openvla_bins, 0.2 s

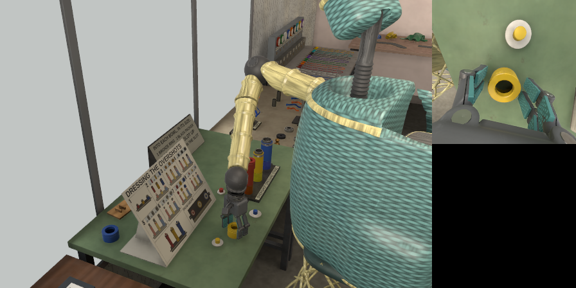R 73 327 1574, 0 88 48, -64 -37 67, 73. Base. Camera 1064, 0 -88 -47

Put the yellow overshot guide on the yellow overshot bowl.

128 128 128 128 128 128 103 128 128 128
